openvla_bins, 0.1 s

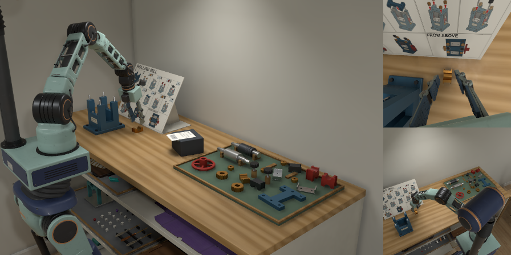R -271 -43 2228, 14 80 58, 85 20 -48, 47. Base. Camera 830, -1 -93 -36

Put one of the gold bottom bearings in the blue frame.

127 128 128 130 144 132 81 128 128 128
